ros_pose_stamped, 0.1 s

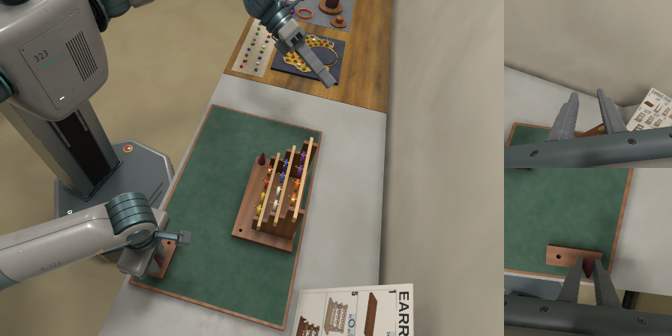R 579 -292 60, -1 0 -100, 20 -98 0, 21. L 758 240 286, 88 -22 -42, 15 -71 68, 35. Base. Camera 826 -407 828, -19 50 -84, 89 45 7
right_pose: {position: {x: 0.5788, y: -0.2920, z: 0.0605}, orientation: {x: 0.995, y: 0.101, z: -0.004, w: 0.001}}
right_gripper: {position: 0.0209}
left_pose: {position: {x: 0.7584, y: 0.2403, z: 0.2858}, orientation: {x: 0.803, y: 0.254, z: 0.460, w: 0.280}}
left_gripper: {position: 0.0350}
base: {forward: 0.0000, left: 0.0000, turn_left: 0.000}

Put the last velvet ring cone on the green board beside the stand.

right_pose: {position: {x: 0.5878, y: -0.2817, z: 0.0866}, orientation: {x: 0.995, y: 0.101, z: -0.004, w: 0.001}}
right_gripper: {position: 0.0004}
left_pose: {position: {x: 0.7584, y: 0.2405, z: 0.2858}, orientation: {x: 0.803, y: 0.254, z: 0.461, w: 0.280}}
